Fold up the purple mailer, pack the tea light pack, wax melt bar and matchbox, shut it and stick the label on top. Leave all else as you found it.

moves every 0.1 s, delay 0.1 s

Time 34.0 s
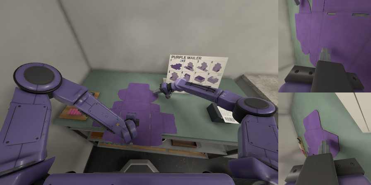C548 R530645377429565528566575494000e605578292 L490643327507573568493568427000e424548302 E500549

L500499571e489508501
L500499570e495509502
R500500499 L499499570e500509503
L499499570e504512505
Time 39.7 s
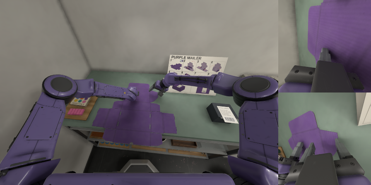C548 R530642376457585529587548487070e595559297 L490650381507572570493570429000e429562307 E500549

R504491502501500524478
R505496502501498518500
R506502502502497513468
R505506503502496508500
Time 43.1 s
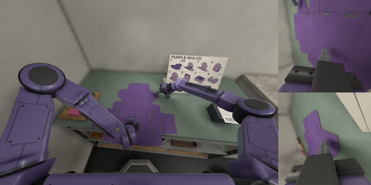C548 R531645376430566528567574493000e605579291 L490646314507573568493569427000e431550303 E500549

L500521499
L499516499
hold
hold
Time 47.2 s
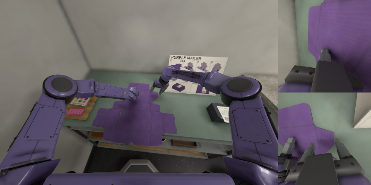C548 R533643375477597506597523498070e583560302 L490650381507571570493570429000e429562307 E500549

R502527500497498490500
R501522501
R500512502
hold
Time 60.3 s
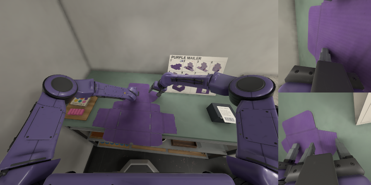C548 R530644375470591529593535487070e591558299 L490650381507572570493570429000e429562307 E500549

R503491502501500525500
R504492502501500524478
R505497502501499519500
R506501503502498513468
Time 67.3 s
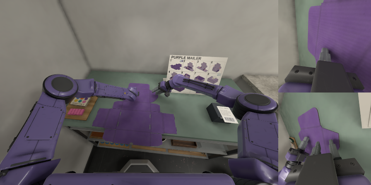C548 R531643375445581519582557493048e600571296 L490650381507572570493570429000e429561307 E500549

R507500500491492467517
R507502500491492467500
R506505500491493468505
R505515500492494474500
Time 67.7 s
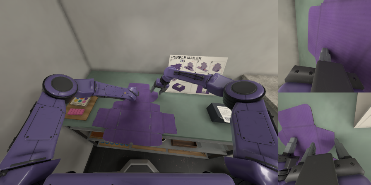C548 R533643374473596508596527497070e589564301 L490650381507572570493570429000e429561307 E500549

R503524501495496482500
R502527501497498490500
R501522501e492513504
hold
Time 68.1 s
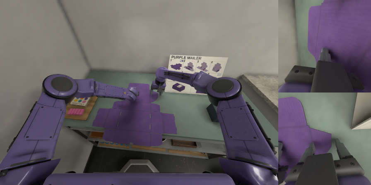C548 R534649374493600501600507500070e576564305 L490650381507572569493570429000e429561307 E500549

hold
hold
hold
R496502501
R492501501
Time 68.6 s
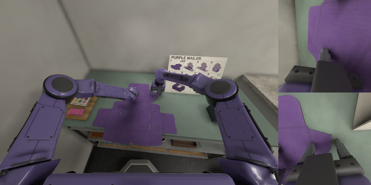C548 R534651374494600501600506500070e575567306 L490650381507572570493570429000e429562307 E500549

R489500501
R490501501
R493501502
R495501502
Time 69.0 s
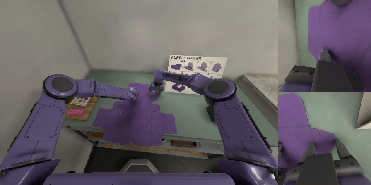C548 R532651374494600501600506500070e574566306 L490650381507572569493570429000e429562307 E500549

hold
hold
R495500502503500501500
R495499502507500500500
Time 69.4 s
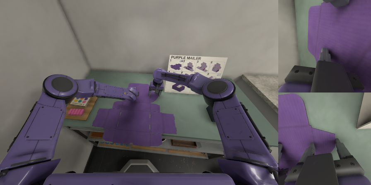C548 R531651374494600501600506500071e573566306 L490650381507572569493570429000e429562307 E500549

R494498502510500500500
R494497502512500500500
R494497502512500501500
R494497502513500501500
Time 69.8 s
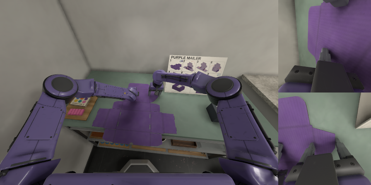C548 R531650374496599513600504500071e576561304 L490650381507572570493570429000e429562307 E500549

R494498502511502501500
R494498502509504501500
R494498502
hold
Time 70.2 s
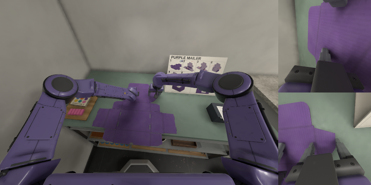C548 R530649374496597525600504498070e576555303 L490650381507572570493570429000e429562307 E500549

hold
R501501502500500501500
hold
R500501502
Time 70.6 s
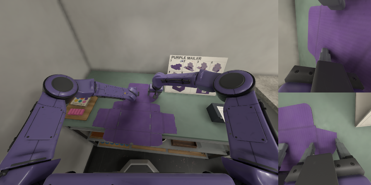C548 R529649374496596526600505497070e577555303 L490650381507572570493570429000e429562307 E500549

R501502502497499500500
R504503501492498500500
R507503500487497500500
R508503500485496501500
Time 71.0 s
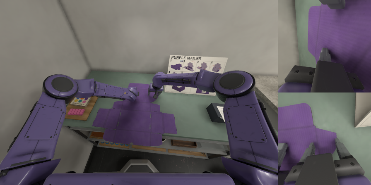C548 R530649374495597522600505498070e577558303 L490650381507572570493570429000e429562307 E500549

R508504500484497501500
R507505500485498500500
R505506500489499500500
R502507501
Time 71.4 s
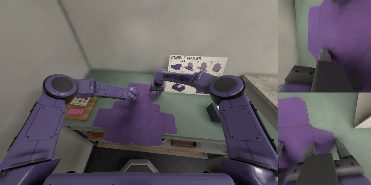C548 R533650374494600504600506500070e575564305 L490650381507572570493570429000e429562307 E500549

R499507502497500500500
R496505502
R494503503e496506501
R494502502
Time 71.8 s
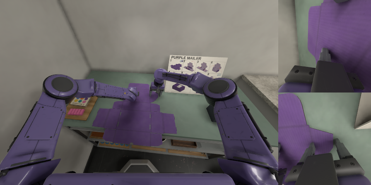C548 R533651374494600501600506500070e573566306 L490650381507572570493570429000e429562307 E500549

R495502502
R496501502
R496501502
R496500502
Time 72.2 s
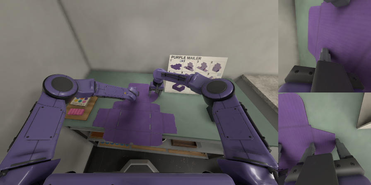C548 R531651374495600500600505500071e572566306 L490650381507572570493570429000e429561307 E500549

R496499502
R496498502
R497498502
hold
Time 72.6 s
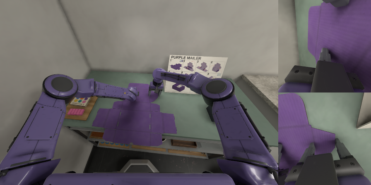C548 R531651374495600500600505500071e572566306 L490650381507572570493570429000e429561307 E500549

R497500502
hold
hold
R497500502504499500500
R496500502508500500500
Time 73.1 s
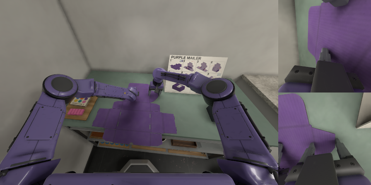C548 R531650374495600501600505500071e572566306 L490650381507572570493570429000e429561307 E500549

R496499502512500501500
R496498502514500501500
R496498502515500501500
R496498501514500500500
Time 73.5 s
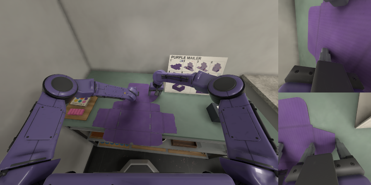C548 R531650374496599516600504500071e576559304 L490650381507572570493570429000e429561307 E500549

R495498501511501501500
R495498501508502501500
hold
R496500501502501501500
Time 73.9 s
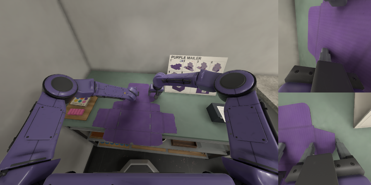C548 R530649374497596527600504499071e577555303 L490650381507572570493570429000e429561307 E500549

hold
hold
hold
R496498503498506506500e509504498
R496494504498511512500
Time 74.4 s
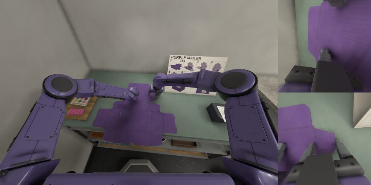C548 R530649375496596528600505497071e577554302 L490650381507572570493570429000e429561307 E500549

R497491504498511519500
R497490503499507523500
R498490502500503526500
R498490501501501526500
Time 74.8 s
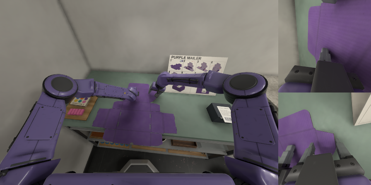C548 R530646375481594528596524487071e584556301 L490650381507572570493570429000e429561307 E500549

R499490501501500526500
R499490501501500526500
R500490501501500526500
R501491501501500525477
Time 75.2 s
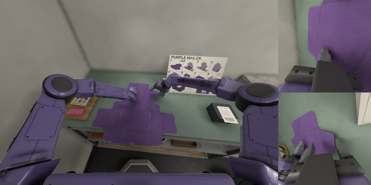C548 R530642375454584529585551487071e597563296 L490650381507572570493570429000e429561307 E500549

R503495501501499519500
R504501502501498513460
R505505503502497508500
R504508503502496506490
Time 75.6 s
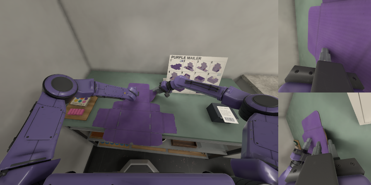C548 R531641375437572530573568490026e606572292 L490650381507572570493570429000e429561307 E500549

R500512503501497507500
R494515502500498507500
R492513502499499506500
R494508502500499503484
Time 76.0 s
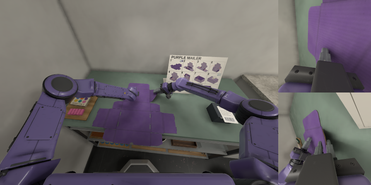C548 R531644376431566528567573493016e606579291 L490650381507572570493570429000e429561307 E500549

hold
hold
hold
L501501499e497499499
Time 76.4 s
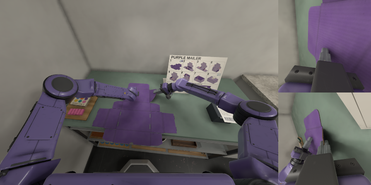C548 R531644376429565528566575494002e606580291 L490650381507571570493570429000e429562307 E500549

L501491495e495493498
L500483478e487482494
L498477459e481473490
L497481442e480473489
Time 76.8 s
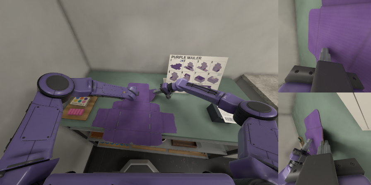C548 R531644376428564528565576494002e607581290 L490646374507573568493569428000e425557305 E500549

L499489434e484478490
L500497432e490485493
L501500432e495486494
L501501432e499489496
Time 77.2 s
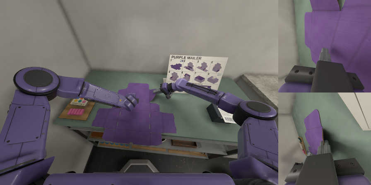C548 R531644376429564528565576494002e606581290 L489643353507573568493569428000e421551302 E500549

L501502431e504491498
Re499502500 L501502431e510492499
L501503431e515494501
L501506432e522498504
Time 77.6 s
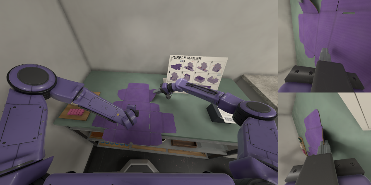C548 R531644376429564528565576494002e607581290 L490643329507573568493569428000e423548301 E500549

L501510437e526504507
L501514456
L501518476
L500520493
